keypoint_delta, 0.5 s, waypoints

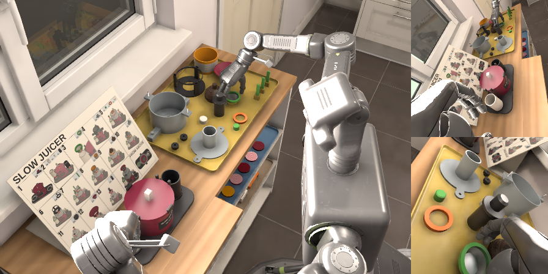R 106 1126 1239, 0 100 0, -80 0 -60, 74, tips 14 2 124, 24 91 125, 6 91 126, -10 40 66, -22 39 59. L -145 804 431, 0 100 0, 7 0 -100, 30, tips 15 -25 124, 24 -69 125, 6 -69 125, -10 -40 66, -21 -39 60. Base. Camera 1957, 0 74 68, 100 0 0

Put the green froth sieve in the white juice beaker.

R500500500485499489515499512t501510500i500490500m500490500r500501500l500500500 L500500500500500495500500504t500500500i500500500m501500500r500500501l500500500 B500500500
